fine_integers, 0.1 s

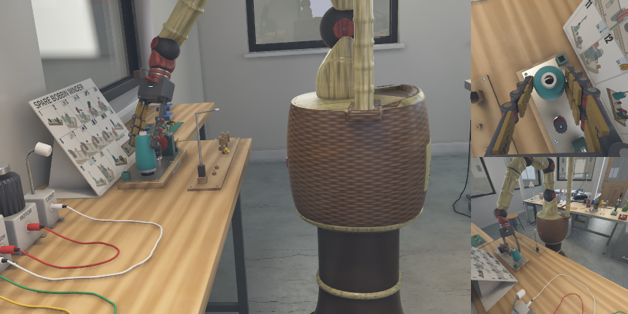R 571 185 118, 12 49 -86, 97 -24 0, 50. Base. Camera -76 1525 471, 27 -92 -28, -96 -26 -7
57054,18532,11772,-21711,-16956,-5897,4997,0,0,0

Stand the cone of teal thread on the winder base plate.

56990,18522,11293,-21713,-16955,-5905,4063,0,7,2
